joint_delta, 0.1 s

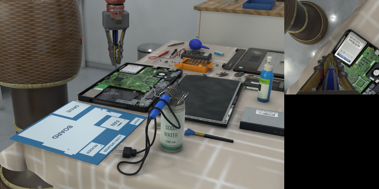R joints 27 29 28 123 -71 0 -58, 349 -163 64, -1 1 -100, 98 21 -1, 11. Torso joints 263. Base. Camera 416 -1443 457, 2 92 -39, 100 -2 1

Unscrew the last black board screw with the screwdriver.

R499497505496638502634491 B500500500
